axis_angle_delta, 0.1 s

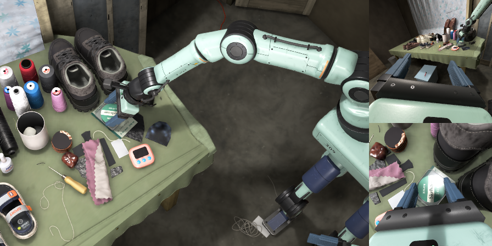R 383 -653 33, 44 -30 -84, -58 -82 -1, 66. L 291 51 238, 57 -82 -7, -76 -49 -43, 94. Camera 837 -2 1763, -32 -25 -91, -75 66 8

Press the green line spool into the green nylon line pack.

right rotation: 0.31 0.95 0.03 0.1; gripper: 8.1
left position: 0.0 0.0 0.0
